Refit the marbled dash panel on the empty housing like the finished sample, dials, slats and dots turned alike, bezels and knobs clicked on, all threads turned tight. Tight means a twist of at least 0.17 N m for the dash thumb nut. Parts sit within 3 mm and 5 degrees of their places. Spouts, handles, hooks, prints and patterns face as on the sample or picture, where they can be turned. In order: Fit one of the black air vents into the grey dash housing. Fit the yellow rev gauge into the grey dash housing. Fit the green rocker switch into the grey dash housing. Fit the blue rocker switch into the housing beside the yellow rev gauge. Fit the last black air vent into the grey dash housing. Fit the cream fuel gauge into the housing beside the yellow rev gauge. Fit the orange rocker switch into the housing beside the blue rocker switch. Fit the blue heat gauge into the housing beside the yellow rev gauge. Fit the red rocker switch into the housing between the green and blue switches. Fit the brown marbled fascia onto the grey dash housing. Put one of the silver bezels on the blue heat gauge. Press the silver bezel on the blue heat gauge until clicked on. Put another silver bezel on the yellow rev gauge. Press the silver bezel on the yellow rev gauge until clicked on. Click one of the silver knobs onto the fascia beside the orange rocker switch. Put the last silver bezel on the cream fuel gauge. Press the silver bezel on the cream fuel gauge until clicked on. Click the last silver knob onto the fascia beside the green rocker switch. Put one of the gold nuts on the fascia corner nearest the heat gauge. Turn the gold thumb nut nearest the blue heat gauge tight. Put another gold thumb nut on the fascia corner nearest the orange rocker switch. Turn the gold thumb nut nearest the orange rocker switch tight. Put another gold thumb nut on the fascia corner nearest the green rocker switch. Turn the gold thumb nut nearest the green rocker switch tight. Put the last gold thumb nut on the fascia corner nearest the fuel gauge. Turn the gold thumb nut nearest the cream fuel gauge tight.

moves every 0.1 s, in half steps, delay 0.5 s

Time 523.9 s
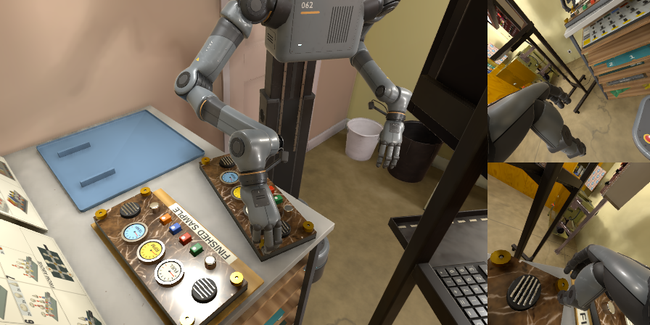C536 R516648375499600500528500404032t517522623i526571625m506571625r487540566e465598477 L631672494499600500527500596079t517502623i528406624m506405625r483404621e613594595

R500500500500518500500t501516496i500494498m500494497r500500499
R500502502500538500500t503530490i499487495m500487494r500500497
R500502502500556500500t505539483i499482493m500482491
R498502500500570500500t504530488i499486495m500484493r500500497
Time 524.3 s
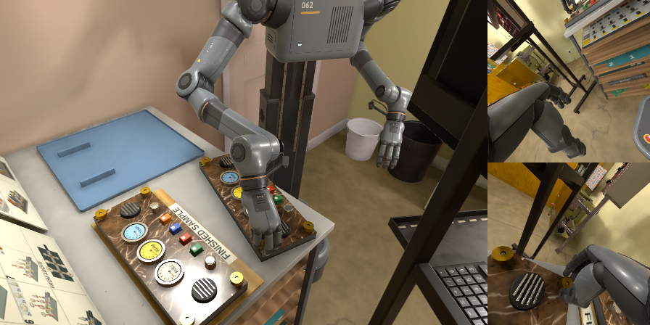C536 R517650375499600500528500404022t517526624i525565625m506565625r487540566e466599477 L631672494499600500527500596079t517502623i528406624m506405625r483404621e613594595

R498502500500578500500t503528489r500500497
R498502500500580500500t504532487i499484494m500483492
R498502500502578500500t504528489i499486495m500484493r500500497e567512476
R500504502502572500500t504532487i499484494m500483492
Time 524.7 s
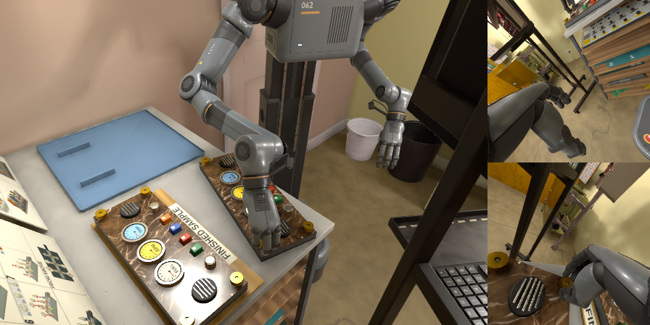C536 R517650375500600500514500401018t517528623i525562624m506564625r487540565e469602478 L631672494499600500527500596079t517502623i528406624m506405625r483404621e613594595

R500504502502562500500t505535484i499482493m500481490r500501497
R499504504500552500500
R499504504500540500500r500501498
R499504506502522500500r500501499
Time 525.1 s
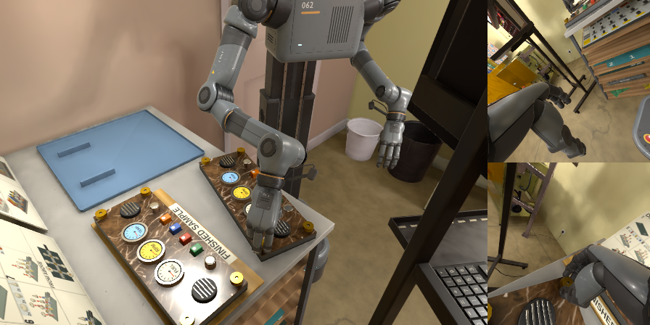C536 R517650375500600500460500408017t517529623i525562624m506564625r487540561e482609477 L632672494499600500527500596079t517502623i528406624m506405625r483404621e613594595

hold
hold
Rt509534484i499484493m500479490r500501499
hold
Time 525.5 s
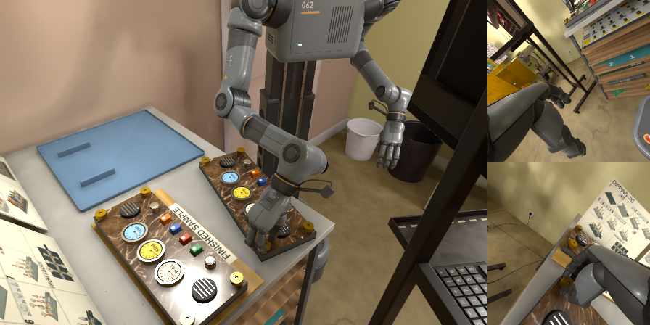C536 R517650374500600500423500437017t515530623i525562624m506565624r487541558e495609472 L632672494499600500527500596079t517502623i528406624m506405625r483404621e613594595

R500504502502510498500
R500502500500524498500
R500502498500530500500
R500504498500532500500t510535484
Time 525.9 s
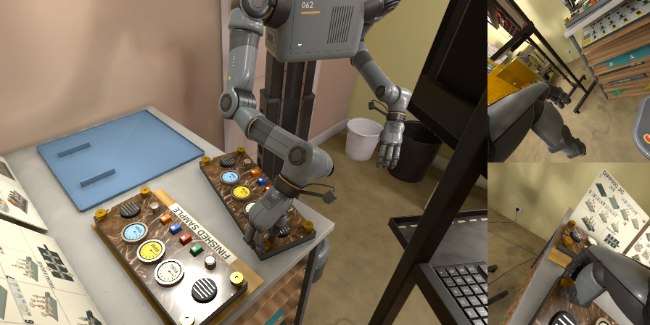C536 R517650375499600500417499445017t514530623i525561624m506565624r487542557e498609470 L631672494499600500527500596079t517502623i528406624m506405625r483404621e613594595

R502504500500524500500
hold
Rt512535485i499485495
hold
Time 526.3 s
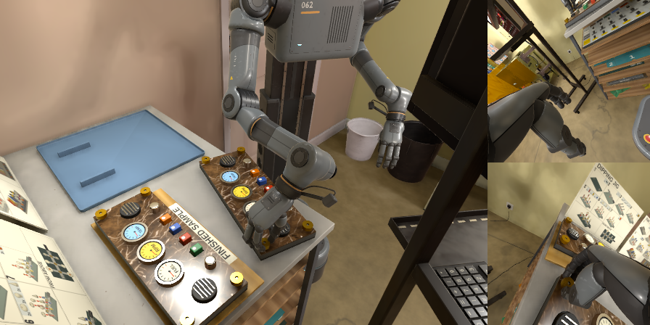C536 R516650375500600500411500454017t513530622i525561623m506565624r486543556e500608469 L631672494499600500527500596079t517502623i528406624m506405625r483404621e613594595

hold
R500504500500510498500
R500502500500524498500
R500504498502532498500
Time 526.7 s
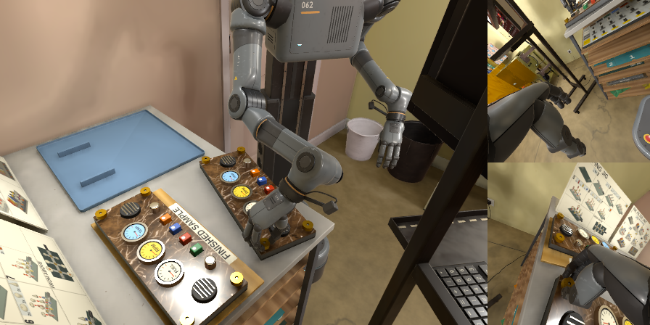C536 R516650375499600500406499466017t513530622i525560623m506565624r486543556e504607466 L631672494499600500527500596079t517502623i528406624m506405625r483404621e613594595

R500504498502532498500
R500504500500524498500t511536483i499487494
hold
hold
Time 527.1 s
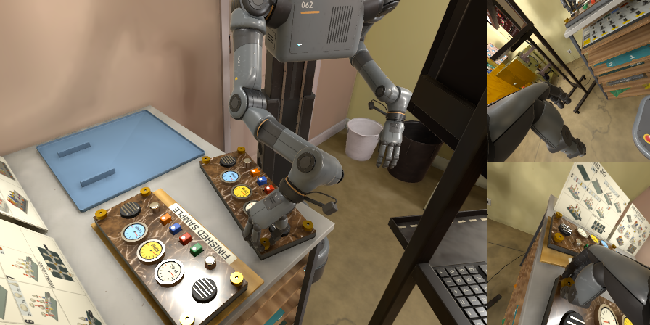C536 R516650375499600500404499471017t515530623i525560624m506565624r486543556e505607466 L631672494499600500527500596079t517502623i528406624m506405625r483404621e613594595

Rt511535485i499488495
R500500500t506517495i499494498m500489496
R500498498t500499500i500500501m500499500
R500494498i500501500m500501500
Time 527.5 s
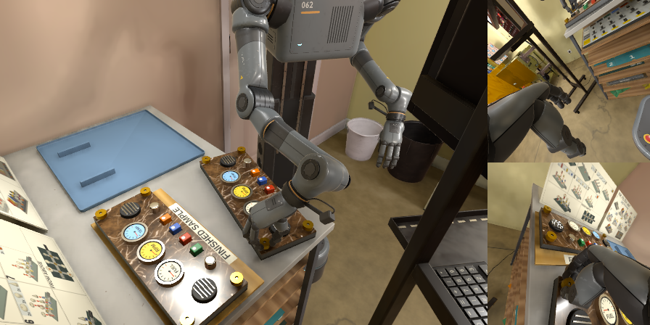C536 R516650374500600500401500489017t515529623i525559623m506565625r486543556e510604462 L632672494499600500527500596079t517502623i528406624m506405625r483404621e613594595

R500488500t501499500i500502500m500501500
R500482500500492500500t501499500i500502500m500502500
R500482500500478500500t500498500i500503500m500503500
R498490500500456500500t501494500i501508500m500506499r500499504e454518523
R498496500500436500500i501509500m500503499r500497506e435522535
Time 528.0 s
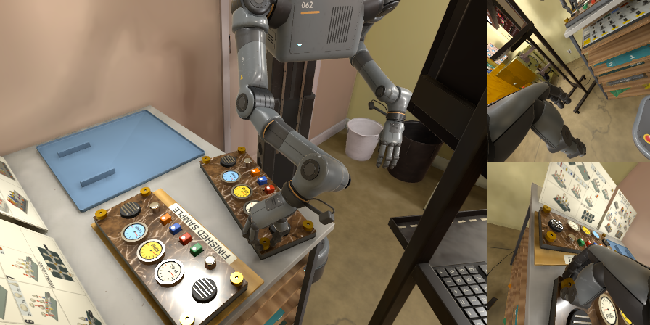C536 R516650374500600501401500489020t514527623i525560624m506566625r486543556e510604462 L631672494499600500527500596079t517502623i528406624m506405625r483404621e613594595

R498500500500426500500t502497501i501507501r500497507
R500498500498424498500r500499506
R500498500498424498500t501500500r500500504
R500498500500426500500i500501500r500501503
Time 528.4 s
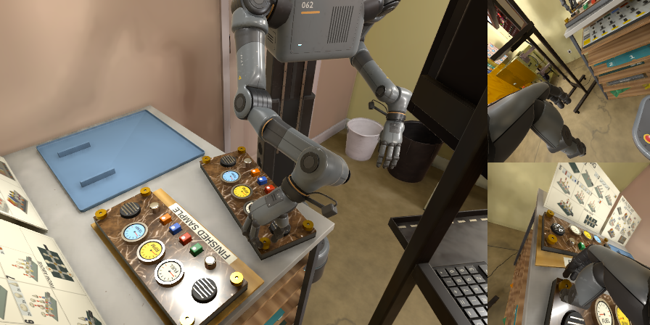C536 R516647374500600501402500478024t514525623i525563624m506570625r486543556e508604463 L632672494499600500527500596079t517502623i528406624m506405625r483404621e613594595

R500500500500434500500e435492525
R500500500498446500500r500500501
R500500500498468498500
R500500500500488498500
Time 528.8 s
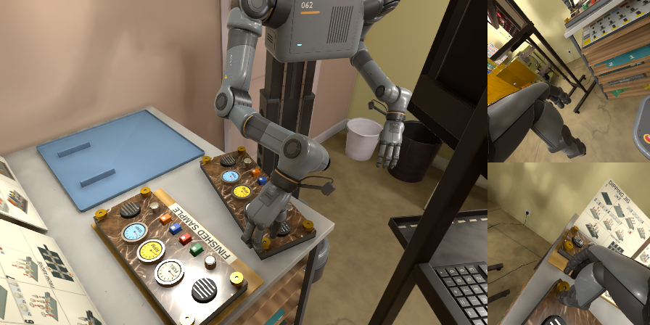C536 R516647374500600501428500430034t516521624i526571625m506572624r487540564e494609471 L631672494499600500527500596079t517502623i528406624m506405625r483404621e613594595

hold
R500500500500500500500
hold
R500500500
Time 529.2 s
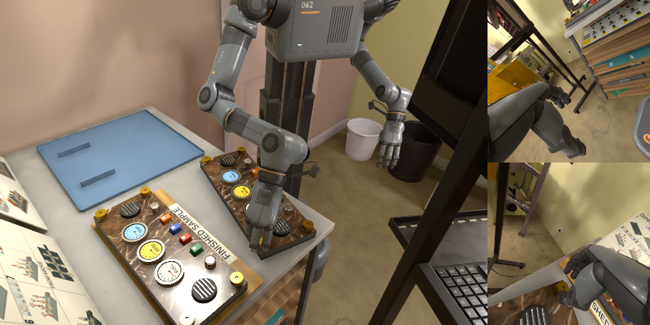C536 R516647374499600500466500406034t517521623i526572625m506572624r487540567e481608476 L631672494499600500527500596079t517502623i528406624m506405625r483404621e613594595

hold
hold
R501512506t500502500i500498500m500498500
R501524513t500504500i500495500m500496500
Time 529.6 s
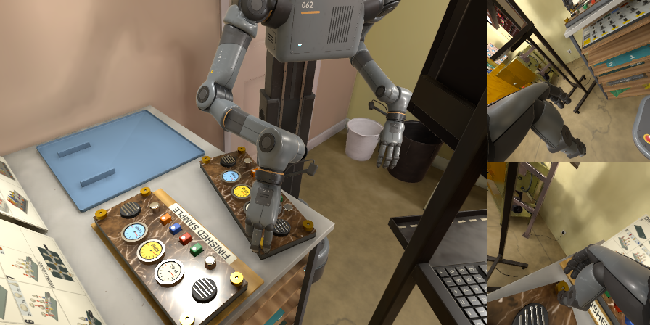C536 R516647375499600500468500405034t517521623i526572625m506572624r487540567e480607477 L632672494499600500527500596079t517502623i528406624m506405625r483404621e613594595

R502520511t500504500
R499508504t500504500i500495500m500496500
Rt500503500i500495500m500496500
Rt500503500i500495500m500496500
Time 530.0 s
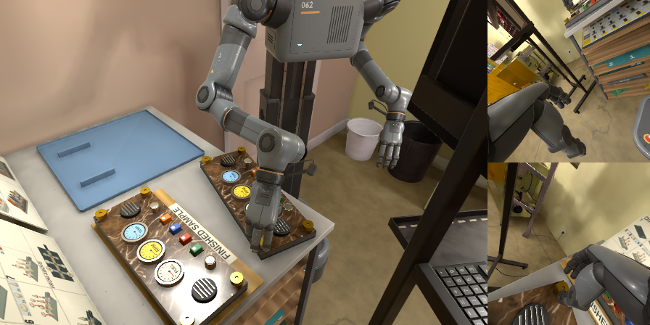C536 R516647374500600500468500405034t517521623i526572625m506572624r487540567e480607477 L631672494499600500527500596079t517502623i528406624m506405625r483404621e613594595

Rt500501500i500495500m500496500
Ri500499500m500501500
R500500500500508500500t501515496i499493497m500495497r500500498
R500500500500518500500t503529490i499486495m500488495r500500497
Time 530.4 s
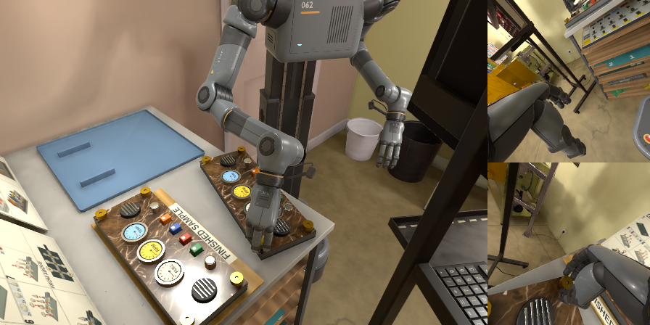C536 R517650376500600500468500405024t517526623i525566625m506567624r487540567e480608479 L631672494499600500527500596079t517502623i528406624m506405625r483404621e613594595

R500502500500538500500t505537483i498481492m500483492r500500497
R500500500500552500500t505536484r500500497
R500500500500538500500i498481493m500482492r500500497
R500502502500520500500t509535484m500481492r500500497
R498502502500518500500r500500497
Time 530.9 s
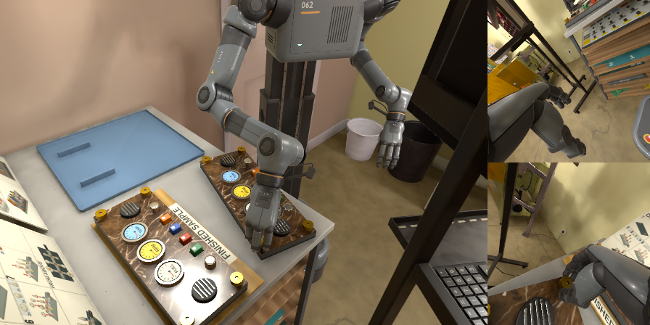C536 R517650376500600500466500406021t517527623i525564625m506565624r487540566e481608479 L631672494499600500527500596079t517502623i528406624m506405625r483404621e613594595

R500502502502524500500
R500502502502520500500t512535484r500501497
hold
Rt515535484m500480491
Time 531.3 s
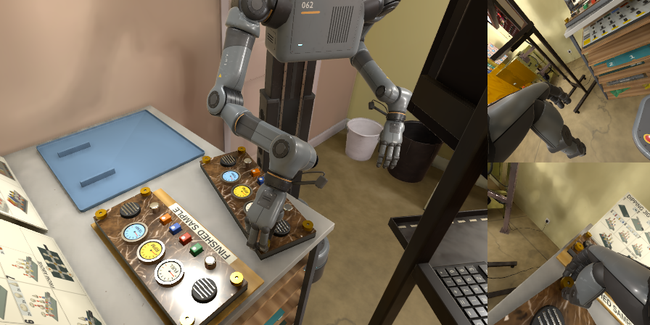C536 R517651376500600500441500419017t512530622i525561624m506565624r487540562e488610476 L632672494499600500527500596079t517502623i528406624m506405625r483404621e613594595

Rt515536484r500501499
Rt512527490i499487495m500485494
R500500500t503510498i500496499m500495499
R500498498t499500500i500501500m500501500r500499501
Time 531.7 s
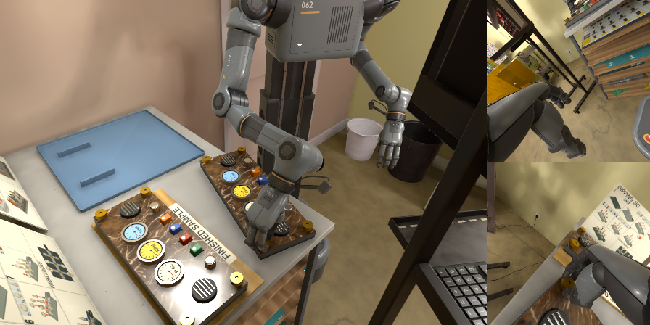C536 R517651376500600500431500428016t510530622i525561624m506565624r487540559e492610474 L632672494499600500527500596079t517502623i528406624m506405625r483404621e613594595

Rt499499500m500501500
R500498500t500499500i500502500m500501500
R500494500t501499500i500503500m500502500
R500490500t502494500i501507500m500505500r500500501
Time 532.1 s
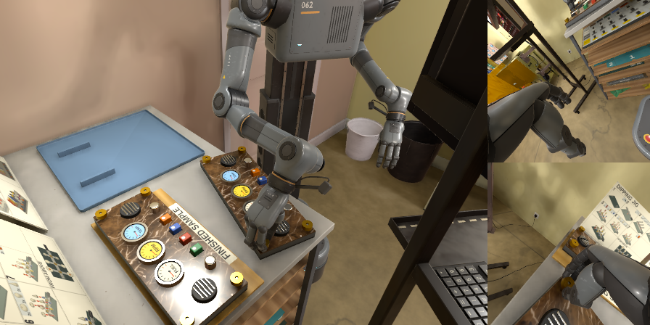C536 R517650376500600500430500428017t511530622i525561624m506565624r487542557e492610474 L631672494499600500527500596079t517502623i528406624m506405625r483404621e613594595

R500482500t505488500i501514500m500512500r500499504
R500476500t505485500i502517500m500515500r500499506
R500470500t504484500i502518500m500517500r500499506e493494492
R500466500t503484501i502517501m500517500r500500504
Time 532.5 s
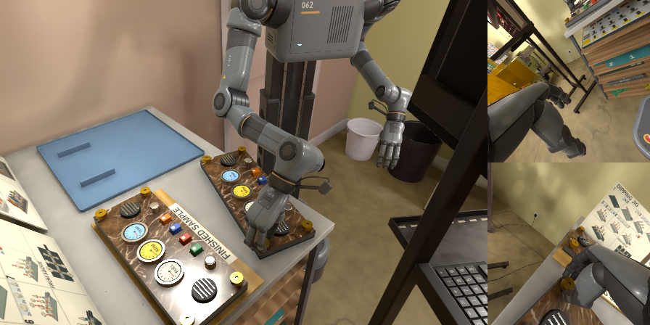C536 R517650376500600501430500429021t509527623i525562624m506568624r487541558e492610474 L631672494499600500527500596079t517502623i528406624m506405625r483404621e613594595

R500450500t502483501i501515501m500517500r500501503
R503432497t501483500i502516500m500517500
R519418488t501486498i501513498r500500501
R540420478i501509498
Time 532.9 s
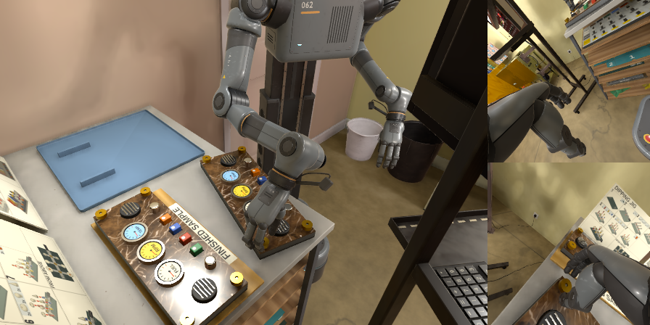C536 R517647376500600500430500429044t514517623i526576624m506579625r487540562e492610474 L631672494499600500527500596079t517502623i528406624m506405625r483404621e613594595

R564446463
R580476454
R577494456
R566500463
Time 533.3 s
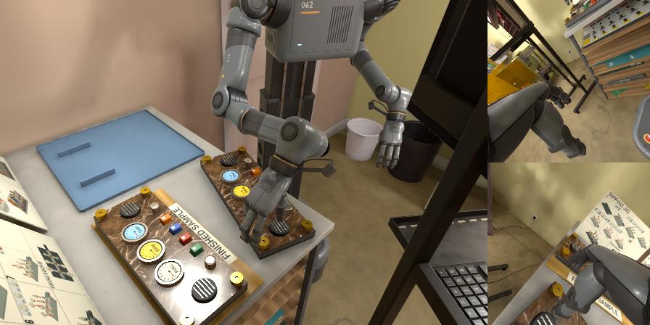C536 R517636375500600500430500429087t516496624i528598625m506601625r487540566e492608471 L631672494499600500527500596079t517502623i528406624m506405625r483404621e613594595

R547500472
R535498479
R523500487
R516500491
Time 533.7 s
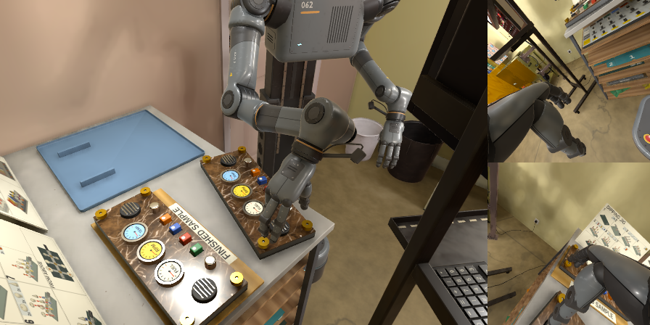C536 R529624368500600501430500429096t517487622i529607623m506606625r487540567e502602460 L631672494499600500527500596079t517502623i528406624m506405625r483404621e613594595

hold
R502500498
R500500500
R500500500
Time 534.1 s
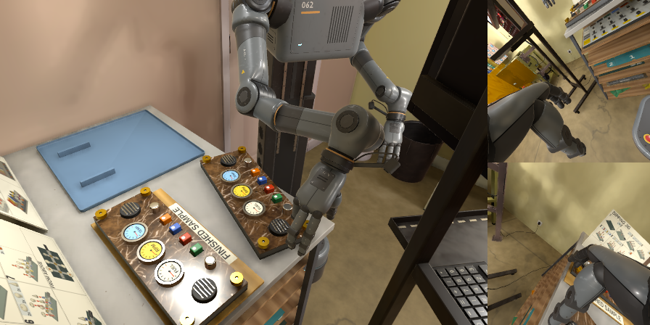C536 R540624362499600501430500429096t517487622i529607623m506606625r487540567e511597454 L632672494499600500527500596079t517502623i528406624m506405625r483404621e613594595

hold
hold
R494502507500498500500t500505502i499495502m500495500e485504503
R488506516500496500500t500511502i499489502m500489500
